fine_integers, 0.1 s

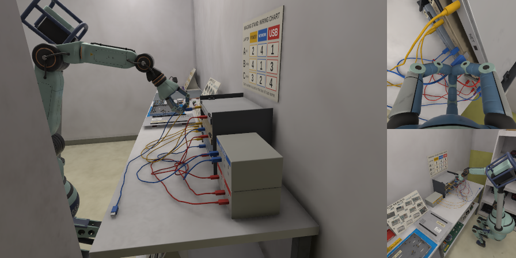R 581 1 222, 57 2 -82, 40 -88 26, 1, tips 0 -8 133, 7 4 129, -7 7 133. Base. Camera 536 -974 448, 8 95 -31, 99 -10 -6
58141,98,22161,27868,7198,8772,80,0,-763,13282,704,405,12928,-662,676,13332,0,0,0

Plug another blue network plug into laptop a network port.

59923,-773,21462,27864,6842,8733,0,0,-163,12882,504,305,12828,138,-24,12732,4,0,0
